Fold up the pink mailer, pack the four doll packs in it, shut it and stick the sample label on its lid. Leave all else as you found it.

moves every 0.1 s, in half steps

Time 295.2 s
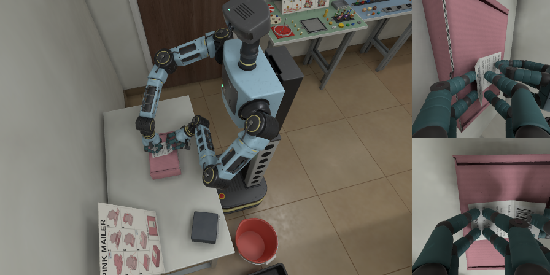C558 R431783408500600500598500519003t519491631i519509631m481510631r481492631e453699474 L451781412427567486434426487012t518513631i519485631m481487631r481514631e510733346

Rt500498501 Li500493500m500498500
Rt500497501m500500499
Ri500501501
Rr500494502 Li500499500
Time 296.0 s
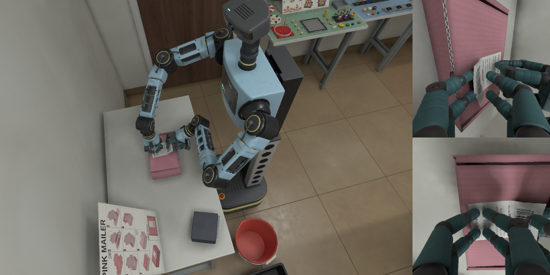C558 R431783408500600500598500519003t519491631i519510631m481510631r481491631e453699474 L451781412427567485434426487017t518515631i519482631m481484631r481516632e510733347

R501514502r500493502 L511498501
R501516502 L515498503
Rt500497502 L521498503
L528496505m500501499
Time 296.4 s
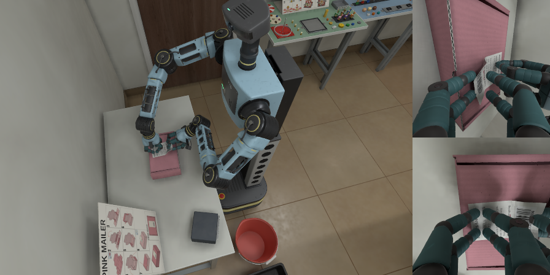C558 R431784408500600500598500519003t519491630i519510631m481510631r481491630e453699474 L453781412427567485435425487015t518515631i519484631m481484632r481516632e510733347

Rt500496502r500493503 L538492507
L544488512m500501498
Rt500494502i500499500r500493503 L542488509m500500499
L528494505
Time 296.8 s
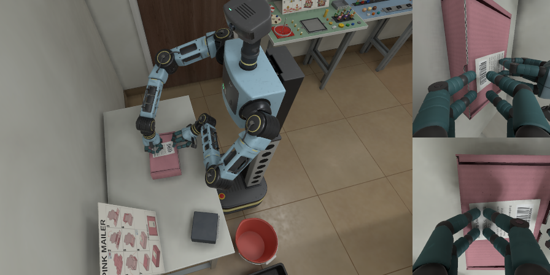C558 R431783407500600500598500519003t519491631i519510631m481510631r481490631e453699474 L460780413427567486435425487015t518515631i519484631m481485631r481516632e512735346

L513498502
L504500502
hold
Rt500494503i500499500
Rm500500499
Rt500493502r500493503
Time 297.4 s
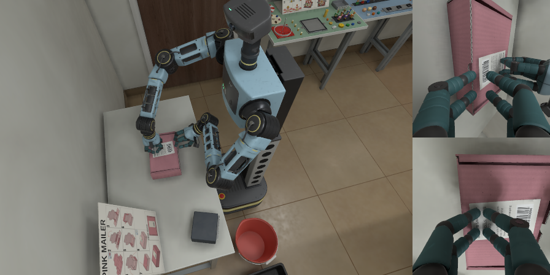C558 R431783407500600500598500519003t519492631i519510631m481510631r481490631e453699474 L462779414427567485435425487015t518515631i519484631m481485631r481516632e513735347

hold
Ri500498499 L496502501
Rt500493503m500500501
hold
Rt500492503i500499500 L497500500
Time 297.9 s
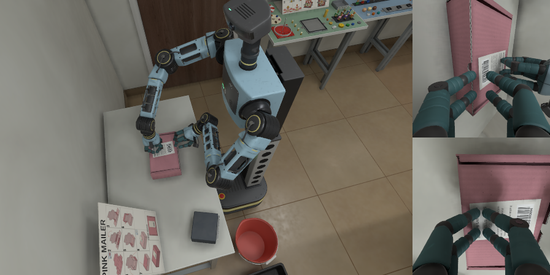C558 R431784407500600500598500519002t519491630i519509631m481510631r481491631e453699474 L462780414427567485435425487015t518515631i519484631m481485631r481516632e512735347

Ri500501500
Ri500501501r500492504
L500498494t500506500i500494500m500494500r500506499
L506488464t500510500i500490500m500490500r500510499
R500514503 L510478428r500509500
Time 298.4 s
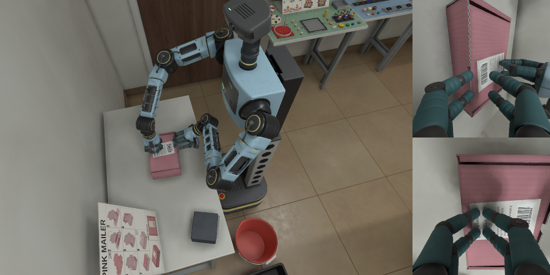C558 R431783407500600499598500519003t519491631i519510631m481510631r481491631e453699474 L462778410427567486434426487027t518522631i519478631m481479631r481522631e513734345

R500498503r500491504 L510472403
R503484503t499492503r500491503 L504472397
R518482506 L489474397
R542486509500502500500t500501500r500498500 L479478400
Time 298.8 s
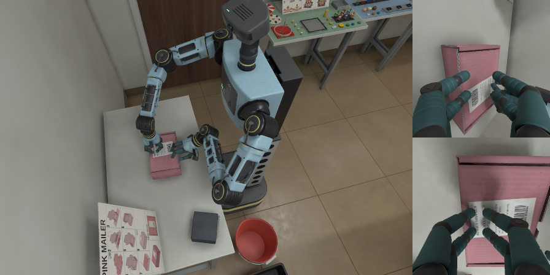C558 R431782407500600500598500519010t518483634i519510631m481510631r481484634e453698476 L462774394427567486434426487034t518525631i519475631m481475631r481525631e519726328

R558492513t500506498r500505498 L468482404
R561496514500502500500r500507498e496488519 L461486405
R540506510t500505498r500506498 L456486404
R519516504 L457488408
